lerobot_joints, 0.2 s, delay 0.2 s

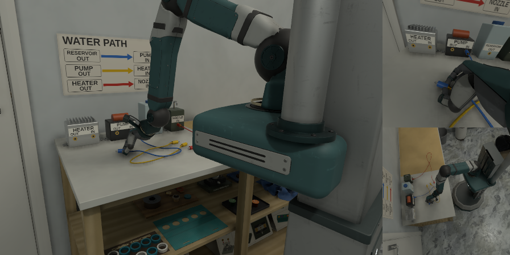R joints -5 56 115 -39 47, 616 81 2, 28 47 -84, 85 -52 0, 2, tips 18 34 105, 18 58 107, 6 44 63. Torso joints 669. Base. Camera -191 512 338, 69 -68 -25, -70 -72 2
{"j1.pos": -4.7, "j2.pos": 55.8, "j3.pos": 115.0, "j4.pos": -38.9, "j5.pos": 47.4, "grip.pos": 2, "thumb_x.pos": 17.9, "thumb_y.pos": 34.2, "thumb_z.pos": 105.4, "index_x.pos": 18.4, "index_y.pos": 58.0, "index_z.pos": 107.2, "middle_x.pos": 6.5, "middle_y.pos": 44.3, "middle_z.pos": 63.3, "t1.pos": 669.4, "forward.pos": 0.0, "left.pos": 0.0, "turn_left.pos": 0.0}

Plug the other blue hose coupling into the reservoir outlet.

{"j1.pos": -4.7, "j2.pos": 52.3, "j3.pos": 116.7, "j4.pos": -37.1, "j5.pos": 47.4, "grip.pos": 0, "thumb_x.pos": 18.0, "thumb_y.pos": 37.2, "thumb_z.pos": 104.4, "index_x.pos": 19.4, "index_y.pos": 53.1, "index_z.pos": 105.3, "middle_x.pos": 6.5, "middle_y.pos": 45.3, "middle_z.pos": 62.3, "t1.pos": 669.5, "forward.pos": 0.0, "left.pos": 0.0, "turn_left.pos": 0.0}
